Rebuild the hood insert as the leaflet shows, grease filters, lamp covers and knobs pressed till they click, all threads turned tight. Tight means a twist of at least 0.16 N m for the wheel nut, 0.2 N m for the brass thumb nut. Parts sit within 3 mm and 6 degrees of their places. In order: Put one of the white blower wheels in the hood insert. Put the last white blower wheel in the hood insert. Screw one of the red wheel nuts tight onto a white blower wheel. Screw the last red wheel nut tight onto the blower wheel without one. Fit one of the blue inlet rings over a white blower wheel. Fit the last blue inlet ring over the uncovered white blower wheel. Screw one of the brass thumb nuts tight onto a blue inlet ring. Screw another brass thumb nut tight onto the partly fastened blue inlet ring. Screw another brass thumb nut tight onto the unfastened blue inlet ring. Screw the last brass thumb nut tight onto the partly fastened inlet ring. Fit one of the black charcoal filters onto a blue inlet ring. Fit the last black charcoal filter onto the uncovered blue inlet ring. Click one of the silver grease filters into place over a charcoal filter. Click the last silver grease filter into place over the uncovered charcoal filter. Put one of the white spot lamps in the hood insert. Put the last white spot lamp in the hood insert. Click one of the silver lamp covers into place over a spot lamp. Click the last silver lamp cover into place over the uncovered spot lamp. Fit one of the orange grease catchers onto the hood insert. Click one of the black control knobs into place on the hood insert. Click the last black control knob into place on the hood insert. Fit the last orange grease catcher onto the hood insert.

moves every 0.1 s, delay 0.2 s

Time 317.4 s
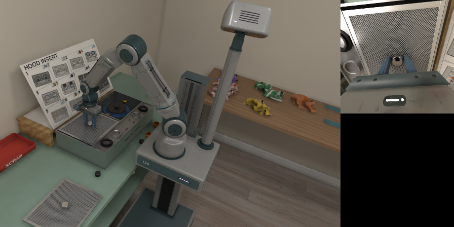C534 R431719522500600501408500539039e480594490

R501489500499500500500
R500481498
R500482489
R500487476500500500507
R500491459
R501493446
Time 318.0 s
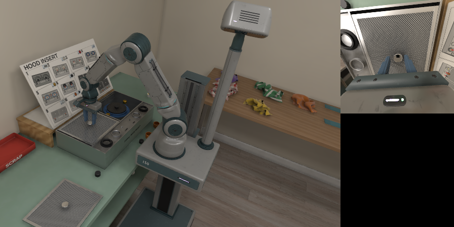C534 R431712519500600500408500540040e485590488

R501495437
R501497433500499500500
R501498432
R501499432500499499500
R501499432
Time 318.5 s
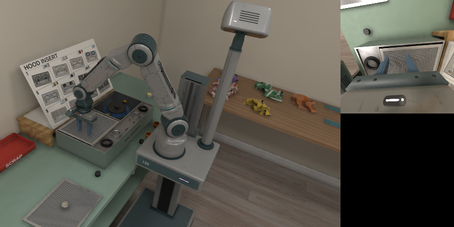C534 R431709488500600500408500539046e492588474

R501500432499499500500
R501502432499498500500
R501505432
R501508433500499500500e499512466
R501512434e498516464
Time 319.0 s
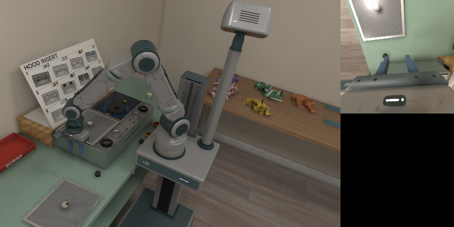C534 R432710451500600500407500537046e494590460

R502519437
R501526443499499500500
R500533456
R500537471
R500532487
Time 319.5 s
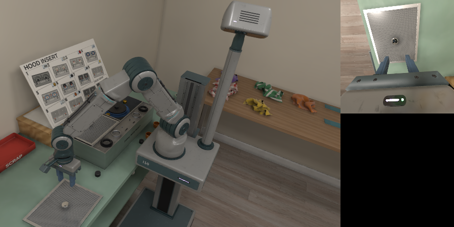C534 R432718421500600500407500536046e491599444

R500522497
R500510500
R500503500
hold
hold
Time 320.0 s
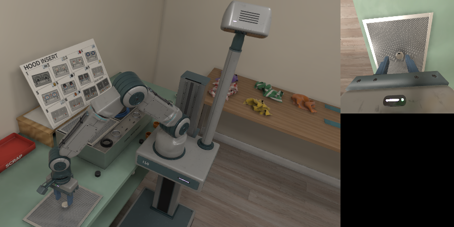C534 R432732413500600500407500536046e486608437

R499507504
R498515506501500500500
R498519507
R498519505
R499517504
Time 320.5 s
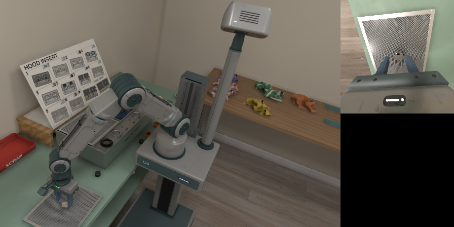C534 R431737415500600500407500536046e483611436

R499514502
R500512500
R500510500
R500506500
hold
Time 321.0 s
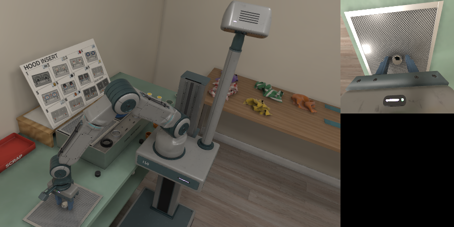C534 R431745416500600500407500536046e479615435

hold
R500499500500500500460
R500500500500500500460
R500500500500500500460
hold
hold
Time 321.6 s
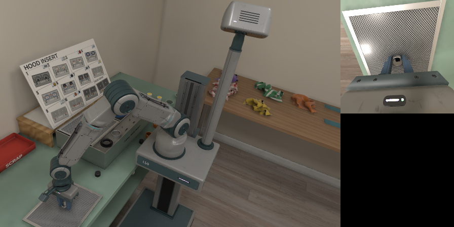C534 R431745416500600500407500536027e479615435

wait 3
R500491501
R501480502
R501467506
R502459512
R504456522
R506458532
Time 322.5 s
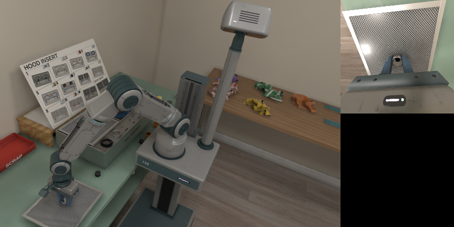C534 R431735417500600500406500535027e484607439

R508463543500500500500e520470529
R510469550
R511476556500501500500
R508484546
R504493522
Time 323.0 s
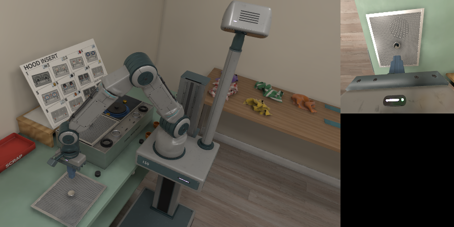C534 R436715438500600500407500536000e495591456

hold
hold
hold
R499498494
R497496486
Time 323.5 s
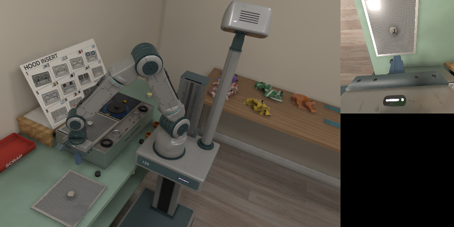C534 R437712447500600500407500536000e496589459

R495497475
R494502468500500500540
R494516468500500500540
R495529474500500500540
R496538483500500500518
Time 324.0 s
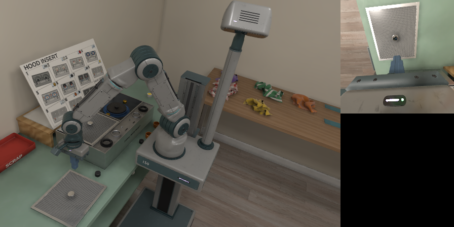C534 R435712438500600500407500536000e495591455

R498541491
R499534497
R500523499
R500511500
hold
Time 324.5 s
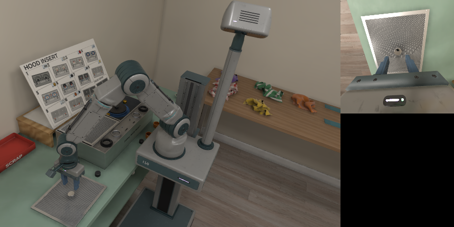C534 R433731429500600500407500536046e484603445

hold
hold
R500507501
R499514501
R499518500500500499500
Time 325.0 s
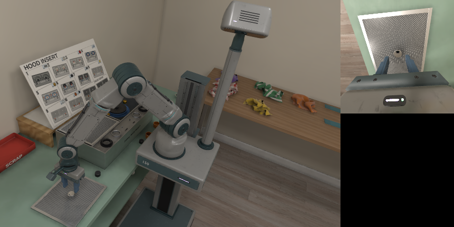C534 R433733429500600500407500536046e484603445

R499517500
R500514501
R500512501
R500511500
R500510499
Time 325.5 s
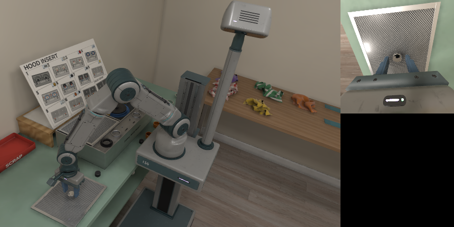C534 R433742430500600500407500536046e478609443

hold
R500501500
R500500500499500500460
R500500500500500500460
R500500500500500500460
